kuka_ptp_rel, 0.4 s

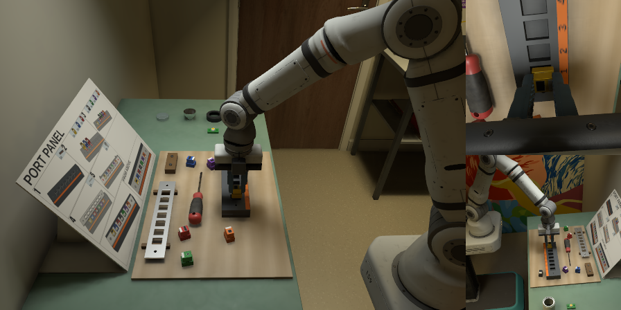R joints 31 23 112 0 45 60, 467 -247 74, -1 0 -100, -100 3 1, 20. Torso joints 461. Base. Camera 529 409 674, -6 -80 -60, -100 5 3

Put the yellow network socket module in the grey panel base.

PTP_REL {A1 -0.21, A2 0.48, A3 -0.11, A4 0.01, A5 -0.36, A6 0.21}
GRIP(0.3)
